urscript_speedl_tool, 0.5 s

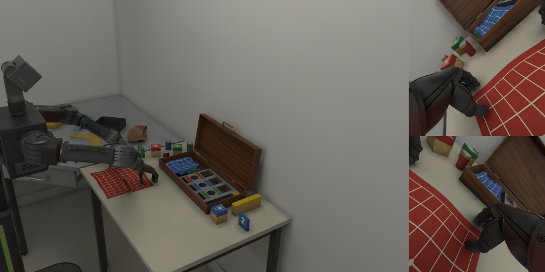R -267 1034 1669, 1 100 1, 84 -1 54, 43, tips 13 11 104, 18 67 106, 3 67 106, -11 68 103, -23 69 92. L -370 1034 1840, 0 100 1, -84 1 -55, 43, tips 13 -11 105, 18 -67 105, 3 -67 105, -10 -68 102, -23 -70 92. Base. Camera 1048, 1 42 91, 100 -2 0

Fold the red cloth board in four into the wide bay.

speedl(in_tool([0.000, 0.000, 0.007, 0.00, 0.00, 0.00]), a=5) # right
rq_move(117) # right
set_thumb([0.000, 0.000, 0.000]) # right
set_index([0.000, 0.000, 0.000]) # right
set_middle([0.000, 0.000, 0.000]) # right
set_ring([0.000, 0.000, 0.000]) # right
set_little([0.000, 0.000, 0.000]) # right
speedl(in_tool([-0.001, 0.000, 0.007, 0.00, 0.00, 0.00]), a=5) # left
rq_move(117) # left
set_thumb([0.000, 0.000, 0.000]) # left
set_index([0.000, 0.000, 0.000]) # left
set_middle([0.000, 0.000, 0.000]) # left
set_ring([0.000, 0.000, 0.000]) # left
set_little([0.000, 0.000, 0.000]) # left
set_base([0.000, 0.000, 0.000])
